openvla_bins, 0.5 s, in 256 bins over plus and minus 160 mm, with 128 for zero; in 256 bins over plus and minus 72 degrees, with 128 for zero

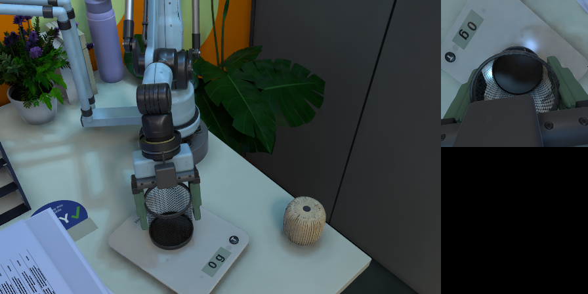R -88 121 735, 7 91 40, -97 15 -18, 82. Camera 1414, 1 -74 -67

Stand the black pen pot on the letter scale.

128 131 130 128 128 128 255
